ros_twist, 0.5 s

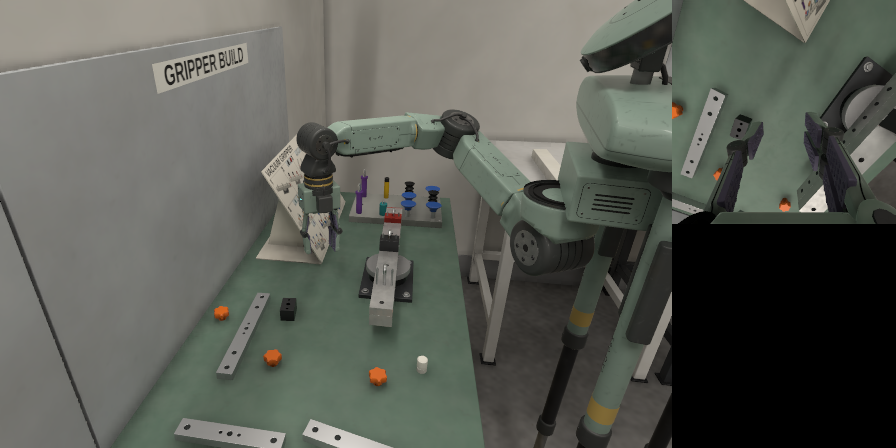R 703 -1 143, -1 0 -100, -76 -65 1, 52. Base. Camera 355 824 644, 31 -84 -45, -94 -35 -1

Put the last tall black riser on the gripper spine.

twist: {linear: {x: 0.074, y: 0.178, z: -0.102}, angular: {x: 0.00, y: 0.00, z: -0.70}}
gripper: {position: 0.052}
cmd_vel: {linear: {x: 0.000, y: 0.000}, angular: {z: 0.000}}
